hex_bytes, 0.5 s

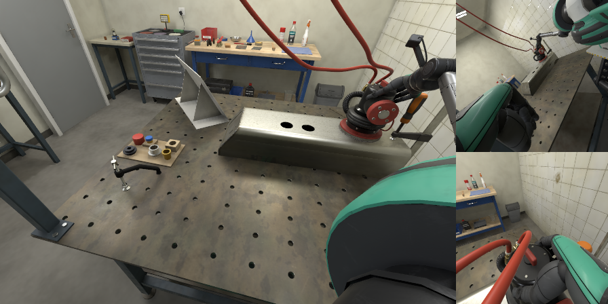R 529 274 651, -34 77 54, 83 -1 55, 77, tips 23 5 124, 21 97 124, 2 97 125, -13 93 122, -27 88 110. L -445 227 25, 32 91 27, -72 42 -55, 0, tips 21 -44 80, 17 -47 124, 6 -44 75, -10 -40 66, -22 -38 60. Base. Head -32 38. Camera 564, 1 64 77, 100 -2 0

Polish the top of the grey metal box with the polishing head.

78F7317A28008008005AF800800800800800800800800800800800800800800800800800800800800800FFF8008008008008008008008008008008008008008008008047FF800800800
